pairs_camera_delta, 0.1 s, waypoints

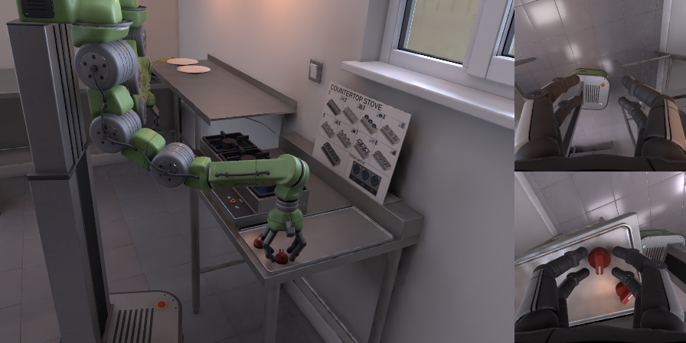R 68 227 1157, -6 90 43, -99 0 -14, 36, tips 19 -26 147, 18 26 147, -18 26 147, -18 -26 147. L -473 -192 1756, -5 90 43, 98 -4 21, 60, tips 18 38 147, 18 -38 146, -18 -38 146, -18 38 146. Base. Camera 728, 5 -90 -43

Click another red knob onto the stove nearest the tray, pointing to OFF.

R: position x=+0 y=+6 z=+3 rotation rx=-0.2 ry=+0.7 rz=-0.2 grip=+1 thumb thumb_x=+0 thumb_y=+0 thumb_z=+0 index index_x=+0 index_y=+0 index_z=+0 middle middle_x=+0 middle_y=+0 middle_z=+0 ring ring_x=+0 ring_y=+0 ring_z=+0 | L: position x=-1 y=+0 z=+0 rotation rx=+0.0 ry=+0.2 rz=+0.0 grip=+1 thumb thumb_x=+0 thumb_y=+0 thumb_z=+0 index index_x=+0 index_y=-1 index_z=+1 middle middle_x=+0 middle_y=-1 middle_z=+1 ring ring_x=+0 ring_y=+1 ring_z=+1 | base forward=+0 left=+0 turn_left=+0.0
